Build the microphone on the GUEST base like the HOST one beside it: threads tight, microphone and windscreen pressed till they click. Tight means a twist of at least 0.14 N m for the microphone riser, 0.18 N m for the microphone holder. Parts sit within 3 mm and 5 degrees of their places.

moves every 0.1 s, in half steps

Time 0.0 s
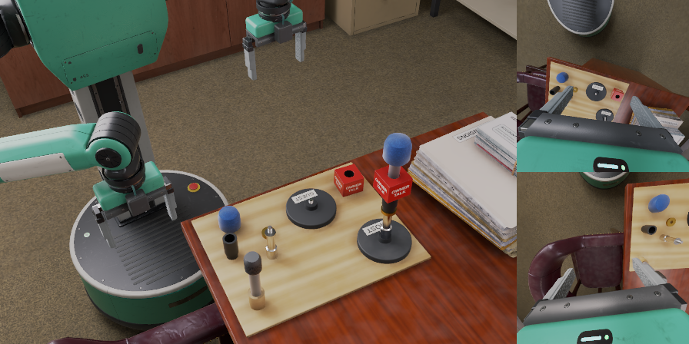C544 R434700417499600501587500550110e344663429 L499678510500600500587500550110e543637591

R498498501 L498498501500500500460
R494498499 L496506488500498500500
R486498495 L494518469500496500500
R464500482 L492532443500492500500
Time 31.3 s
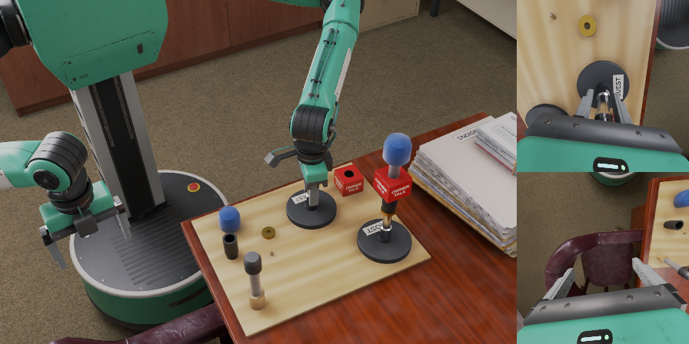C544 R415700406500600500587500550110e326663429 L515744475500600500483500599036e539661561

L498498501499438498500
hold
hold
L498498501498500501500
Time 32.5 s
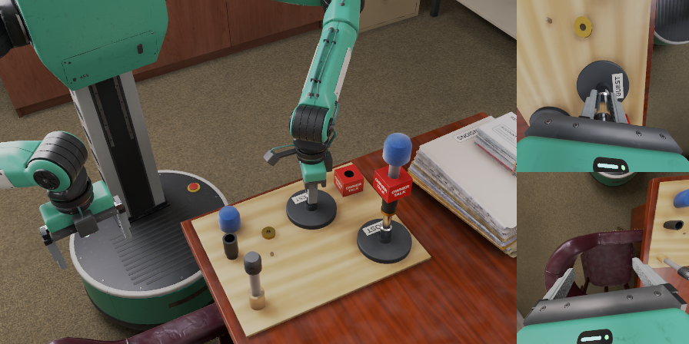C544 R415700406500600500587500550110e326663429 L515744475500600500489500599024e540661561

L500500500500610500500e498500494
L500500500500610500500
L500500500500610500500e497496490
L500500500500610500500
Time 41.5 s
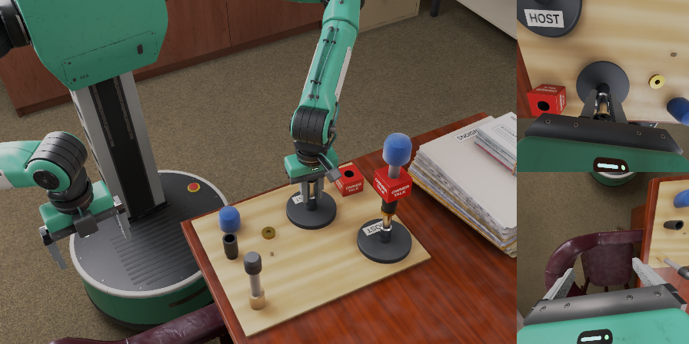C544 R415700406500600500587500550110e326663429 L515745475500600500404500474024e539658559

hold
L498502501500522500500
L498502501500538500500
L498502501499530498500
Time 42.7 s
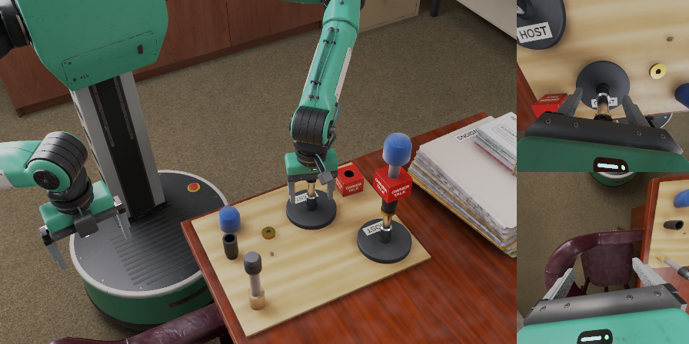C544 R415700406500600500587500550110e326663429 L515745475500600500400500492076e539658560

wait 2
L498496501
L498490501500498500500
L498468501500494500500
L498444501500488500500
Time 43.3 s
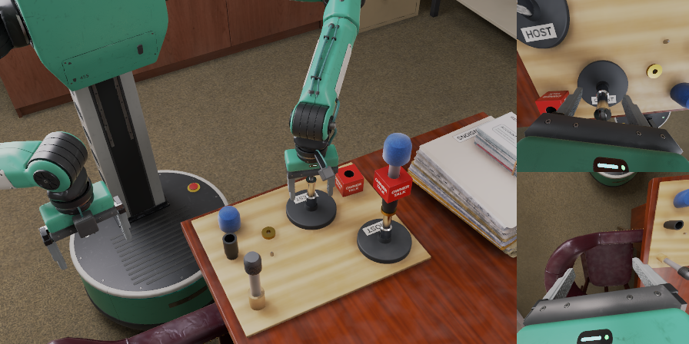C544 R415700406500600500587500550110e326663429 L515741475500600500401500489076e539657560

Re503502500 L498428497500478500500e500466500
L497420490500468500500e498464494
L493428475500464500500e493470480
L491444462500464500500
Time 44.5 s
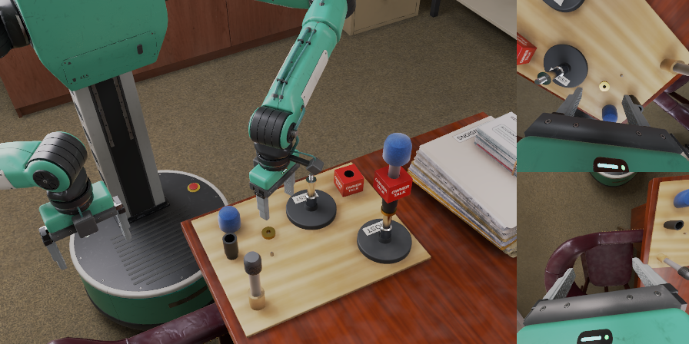C544 R415700406500600500587500550110e326663429 L496729457500600500437500422076e530650540

L458538512500466500500
L474532509498468501500
L486526505498478501500
L497520502500490500500
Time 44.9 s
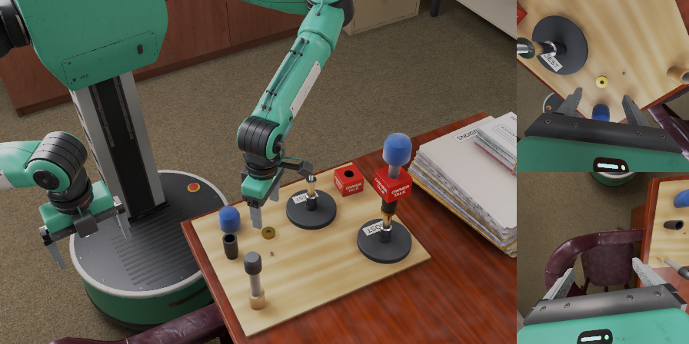C544 R415700406500600500587500550110e326663429 L489738458500600500457500410076e529654538

L501516502
L500512503
L500506503
L500502503
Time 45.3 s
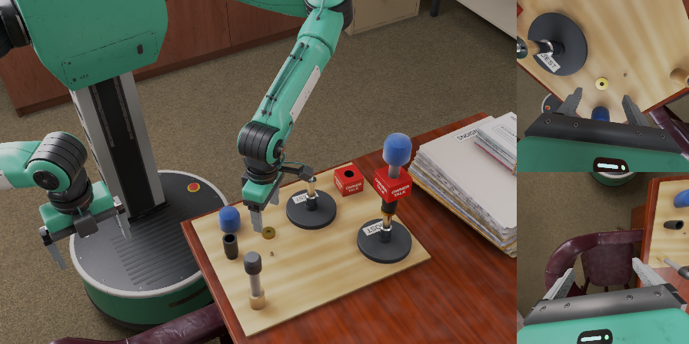C544 R415700406500600500587500550110e326663429 L489740458500600500457500410076e529656537

hold
L501500502
hold
hold
L501518504
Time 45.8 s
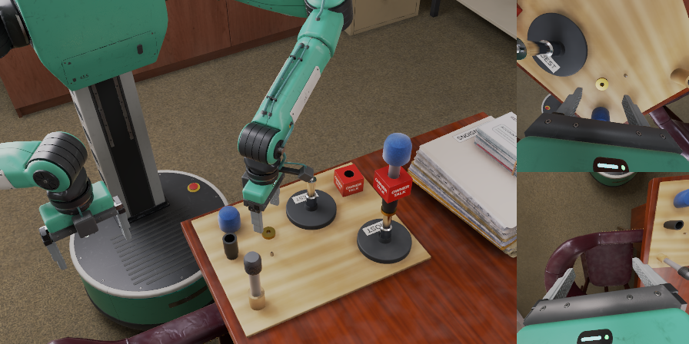C544 R415700406500600500587500550110e326663429 L490740458500600500457500410076e529656538

L501538504
L501548504
L500548503e492524489
L500538503
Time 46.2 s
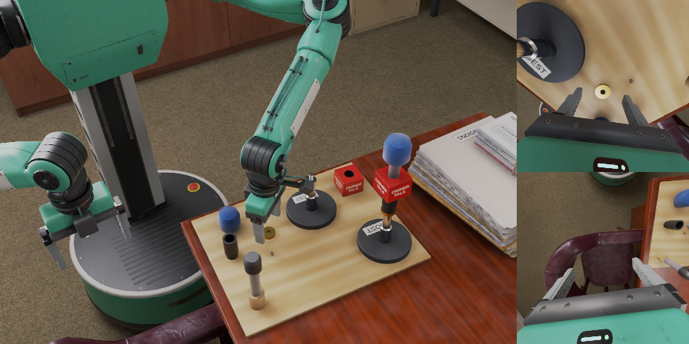C544 R415700406500600500587500550110e326663429 L490751459500600500457500410076e528661537

L500526503
L500516503
L498510501
L498506501
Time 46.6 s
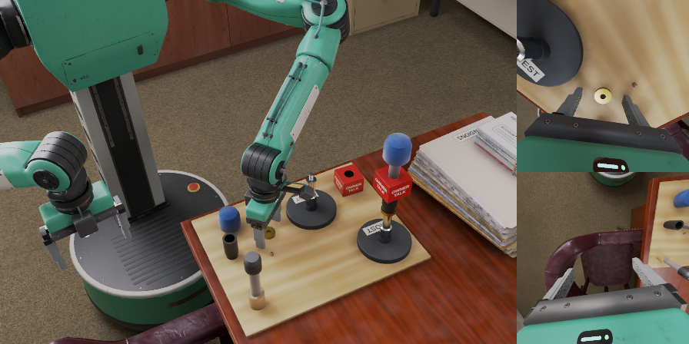C544 R415700406500600500587500550110e326663429 L490755459500600500457500410076e527663536

L500504503
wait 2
L498498501
hold
L498498501500500500460
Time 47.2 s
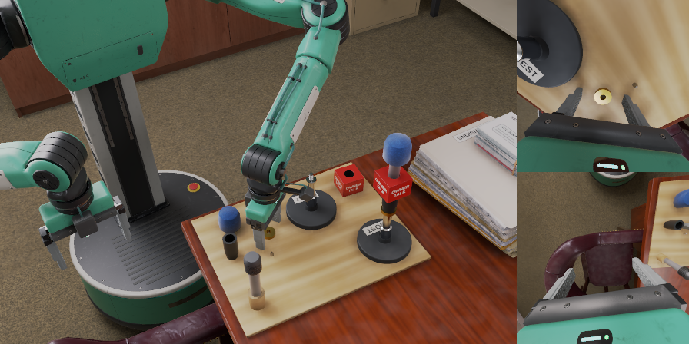C544 R415700406500600500587500550110e326663429 L490756459500600500457500410076e527664536

L500498503500500500460
L500498503500500500460
L501498502499500498460
L500498500499500498490
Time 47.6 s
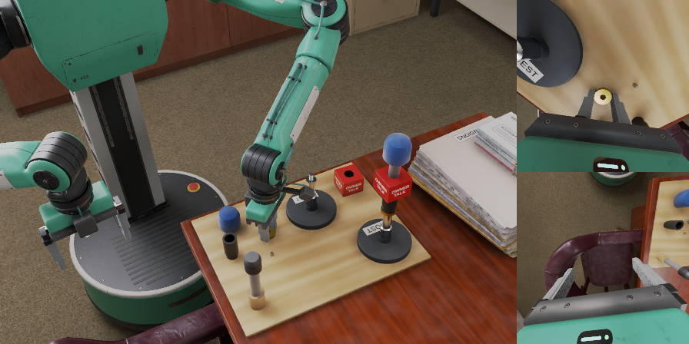C544 R415700406500600500587500550110e326663429 L490756459500600500457500410030e527664536

L498498501500500500490
L500494503500500500490
L500476503500498500500
L502454503500496500500
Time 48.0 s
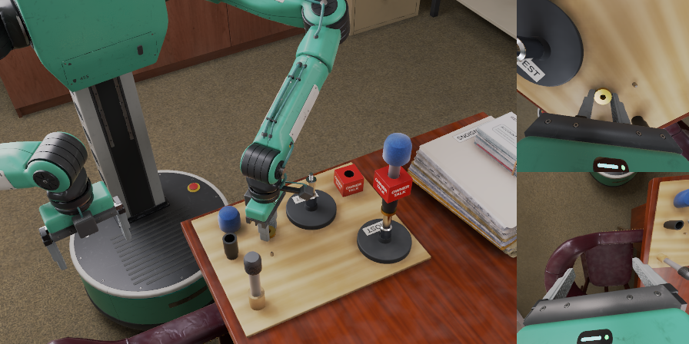C544 R415700406500600501587500550110e326663429 L490754459500600500457500410030e528663536

L513430510500486500500e513462518
Re503498500 L525414519498476501500e520454530
Re503500500 L538408527498468501500e524454542
L545414533501464502500e524458545
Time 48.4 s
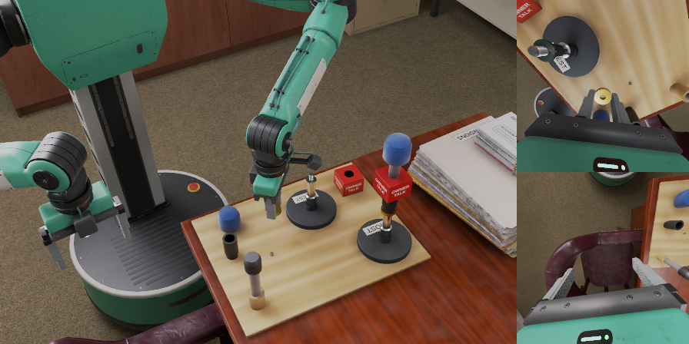C544 R415700406500600501587500550110e326663429 L495737462500600499473499404030e532653543

L552420536501464502500
L557424539500462500500
L557436542502462499500
L555448539502464499500
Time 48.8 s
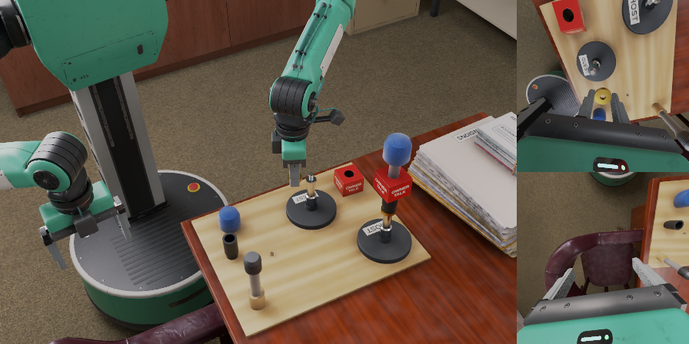C544 R415700406500600500587500550110e326663429 L507721470500600499502499400030e538646557

L544468532500466500500
L534488525500468500500e508492527
L521506514500480500500
L508514507500490500500
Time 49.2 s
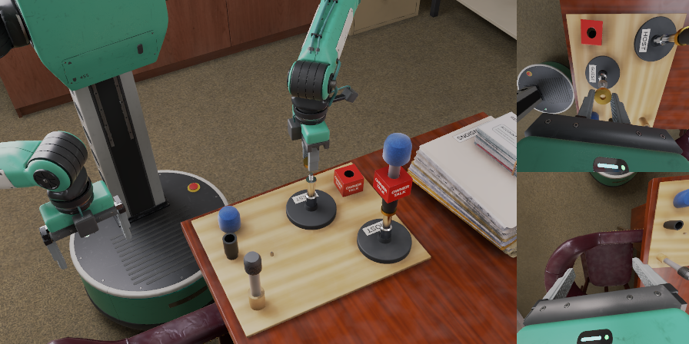C544 R415700406500600500587500550110e326663429 L515717475500600499523499403030e540644564

L500516503
L498510501
L498506501
L498504501
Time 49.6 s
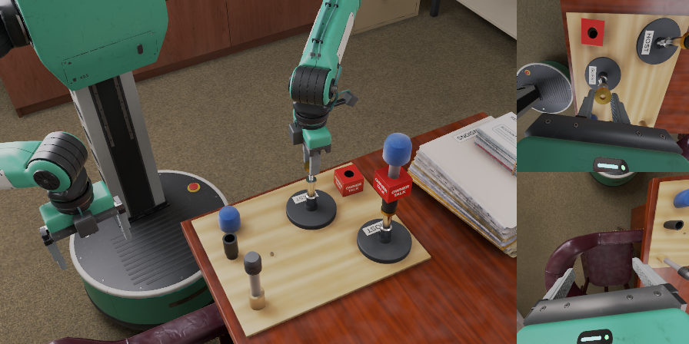C544 R415700406500600500587500550110e326663429 L515720476500600499525499403030e540645564

hold
hold
L498498501
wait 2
L498500501
L497506500
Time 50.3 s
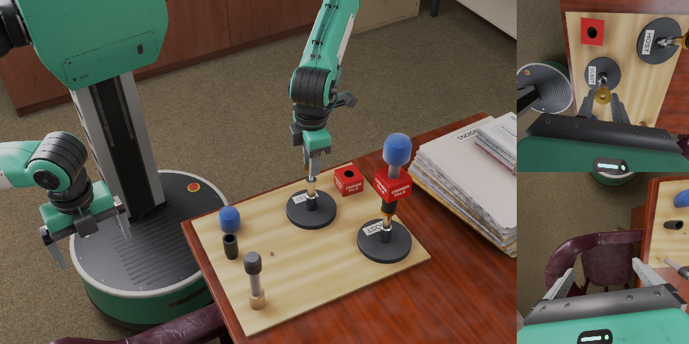C544 R415700406500600500587500550110e326663429 L515721475500600499525499403030e540646564

L497512500
L498516501
L498522501
L498524501
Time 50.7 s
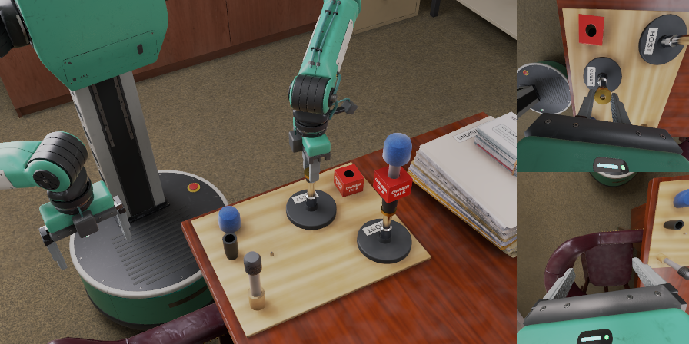C544 R415700406500600500587500550110e326663429 L515726475500600499525500403030e540648563

L498522501
L498518501
L498510501
hold
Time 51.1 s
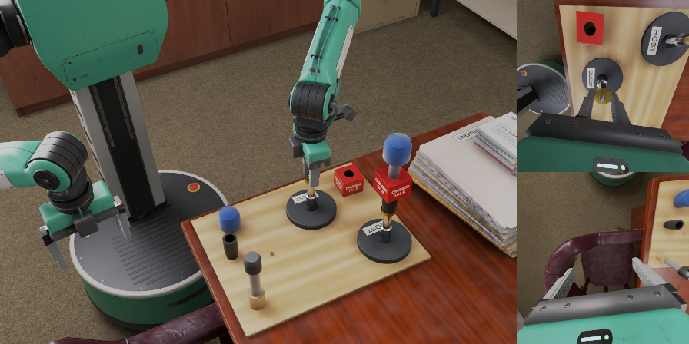C544 R415700406500600500587500550110e326663429 L515729475500600499525500403030e540650562

hold
L498500501502500499540
L498500501502500499540
L500498503500500500532
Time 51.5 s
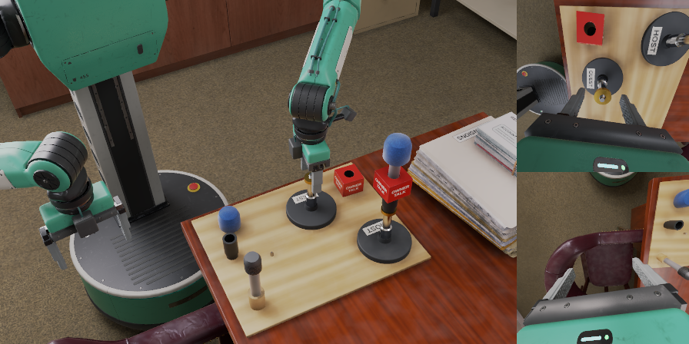C544 R415700406500600500587500550110e326663429 L515730475500600500525500403070e540650561

hold
hold
hold
L498490501
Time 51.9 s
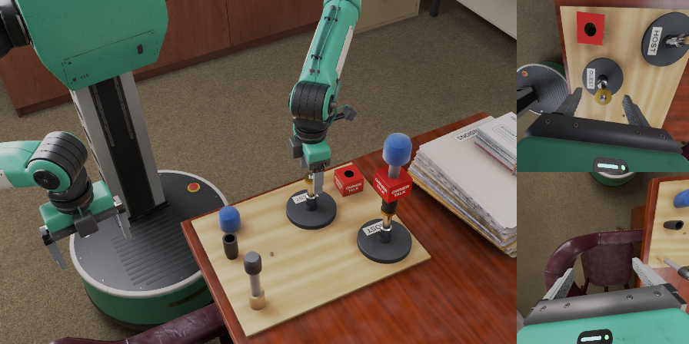C544 R415700406500600500587500550110e326663429 L515729475500600500525500403077e540650562

L497474500500498500500
L488466494500490500500e495482486
L469466483499482498500
L445476467499476498500
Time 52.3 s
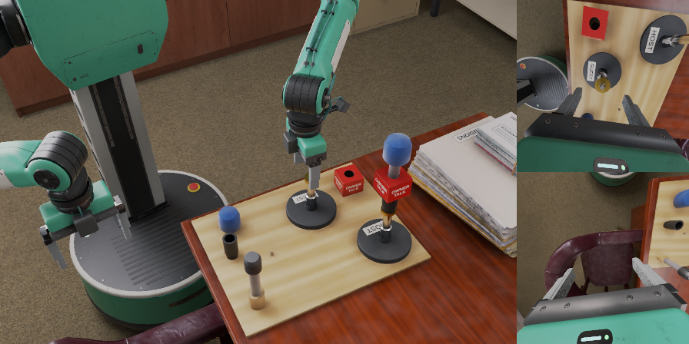C544 R415700406500600500587500550110e326663429 L511723472501600500534499406077e539646560

L424488450500472500500
L412500441500470500500e464500417
L407508440500468500500e457504410
L409514443498470501500e454506417
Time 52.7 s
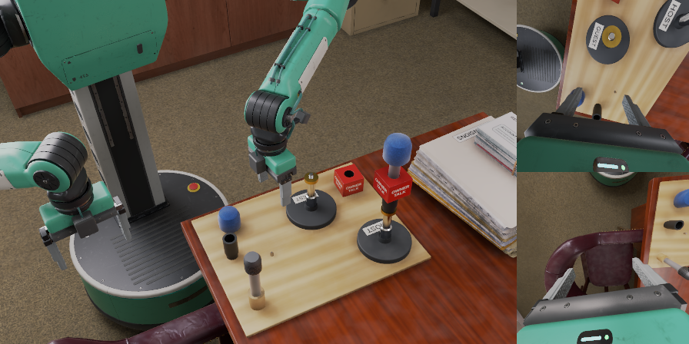C544 R415700406500600501587500550110e326663429 L495723461501600500553500415077e532646543

L409518443498470501500
L415522444500470500500
L417528447500470500500
L432534456498470501500e451522442
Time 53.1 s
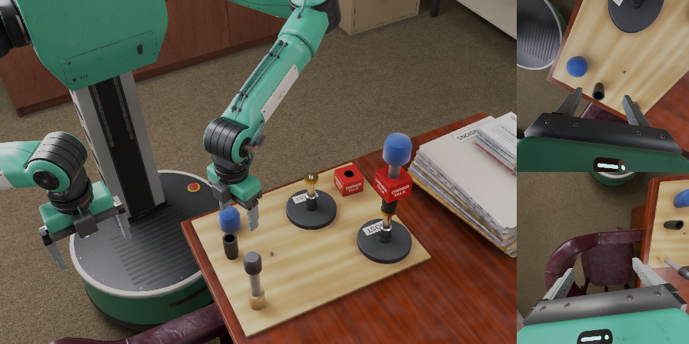C544 R415700406500600500587500550110e326663429 L473730447500600501573500431077e520650526

L454534472498472501500
L476528485499480498500
L492524496497488500500
L500520503
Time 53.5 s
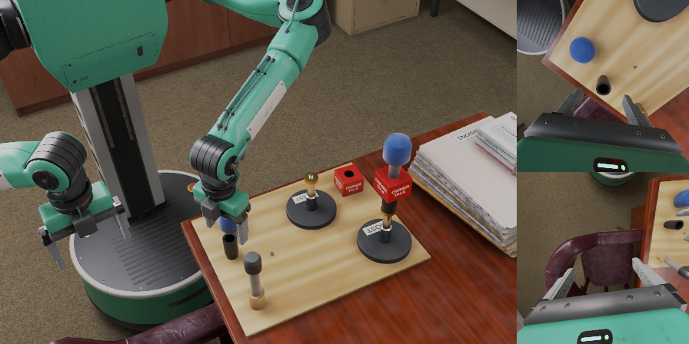C544 R415700406500600500587500550110e326664429 L469736444500600500582499442077e515653520

L501514504
L501508502500500500500
L501504502
L500502503
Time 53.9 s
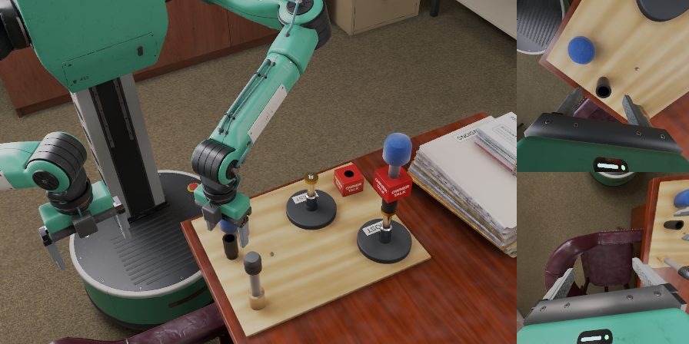C544 R415700406500600500587500550110e326664429 L469738444500600500582500442077e515655520

hold
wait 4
L502498503
hold
hold
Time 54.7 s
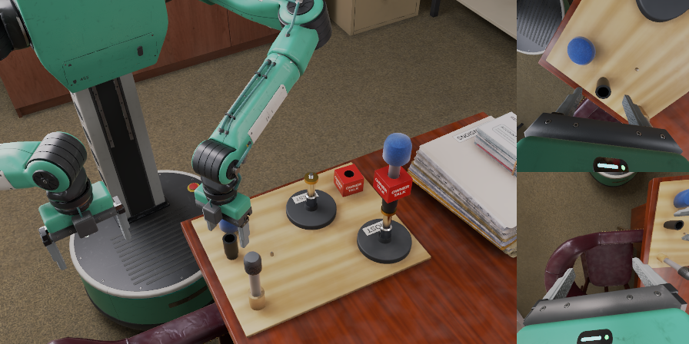C544 R415700406500600501587500550110e326664429 L469739444500600500582499442077e515655520

hold
L502512503
L504528505
L504542505
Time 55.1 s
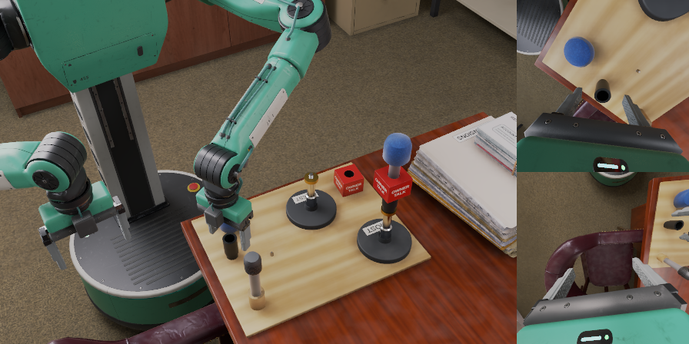C544 R415700406500600500587500550110e326664429 L469743444500600500582499442077e515657520

L502546503
L501536502
L500526503
L500516503500500500500
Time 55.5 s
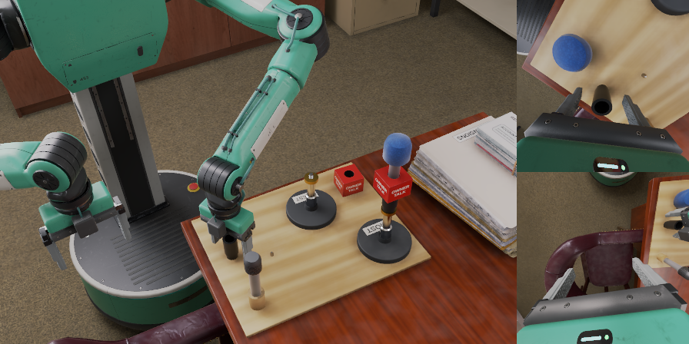C544 R415700406500600501587500550110e326664429 L470751444500600500582500442077e514662520

L500510503
L500506503
L500504503
hold
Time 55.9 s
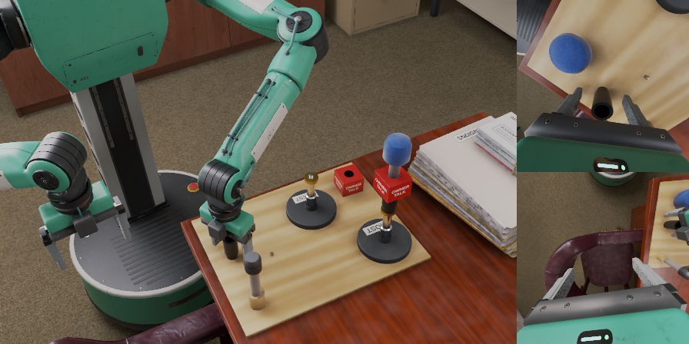C544 R415700406500600500587500550110e326664429 L470752444500600500582500442077e514664520

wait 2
L501498502500500500460
L501498502500500500460
L500498503500500500460
L500498503500500500460
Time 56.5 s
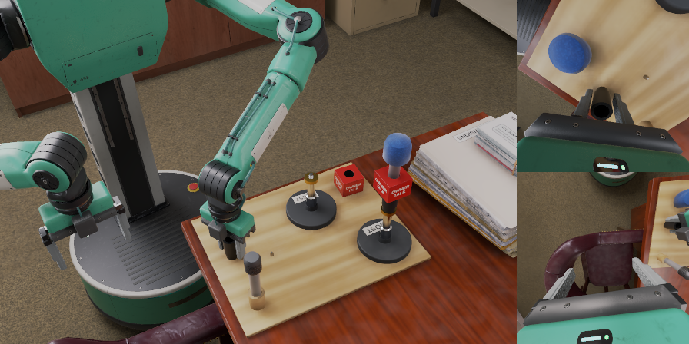C544 R415700406500600501587500550110e326664429 L470752444500600500582500442031e514664519

L500498503500500500468
hold
L498490501e496494495
L498478501e500486500
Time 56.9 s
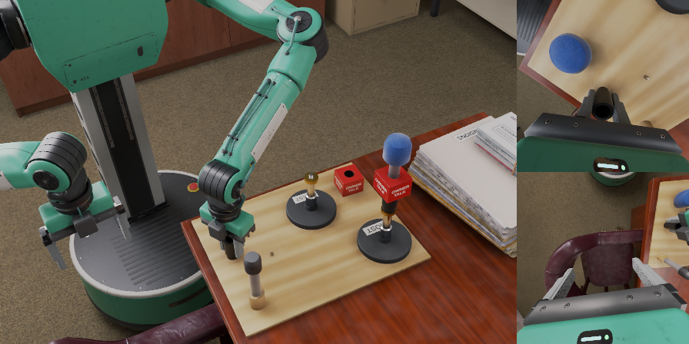C544 R415700406500600500587500550110e326664429 L470752444500600500582500442031e514663519

L500460503e503480500
L501442502e504474502
Re503500500 L508434507500494500500e510468510
Re503498500 L518434514498482501500e518464517
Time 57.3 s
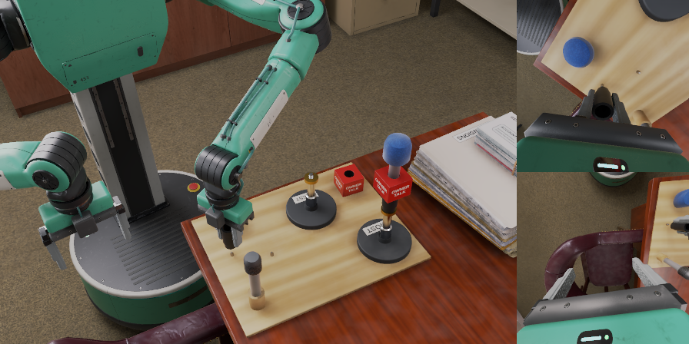C544 R415700406500600501587500550110e326664429 L470742444500600500582500443031e515656521

L533440527500464500500
L551436537500446500500
L564434544501434502500
L568436549501430502500e540460560
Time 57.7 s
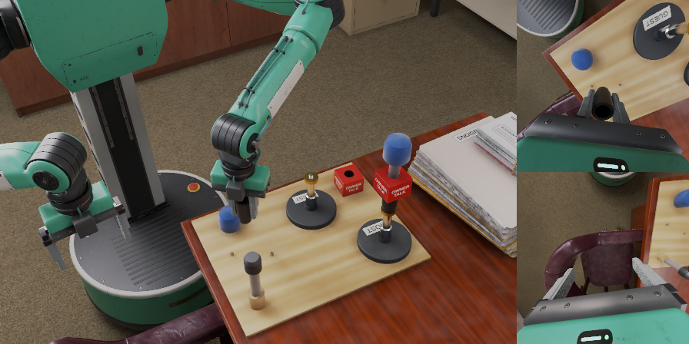C544 R415700406500600501587500550110e326664429 L481727452500600500598500479031e524648531

L568442549500430500500
L570444549500428500500
L572446551500428500500
L573448553500428500500e530474565
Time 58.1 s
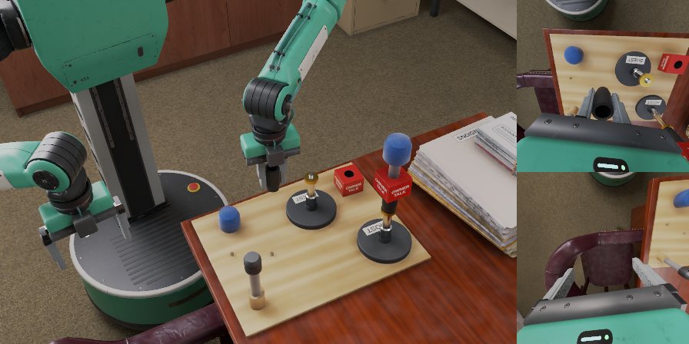C544 R415700406500600501587500550110e326664429 L496715462500600499595500533031e533641547

L572454551500430500500e524476562
L570460549502428499500e522482561
L558472544503432500500e516490551
L545484533500436500500e511494537
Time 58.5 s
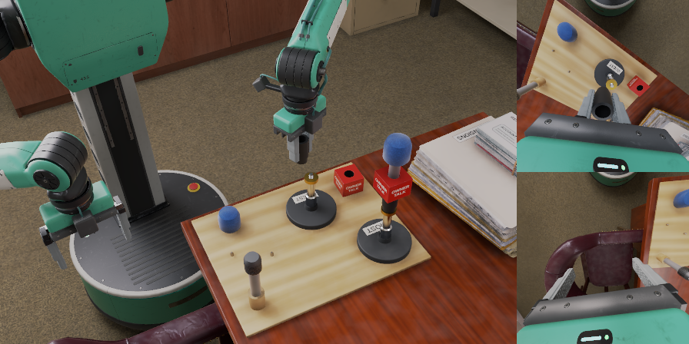C544 R415700406500600500587500550110e326664429 L510707472500600500569500573031e538636561

L529500521500450500500
L514512512500472500500
L504516505500488500500
L500512503
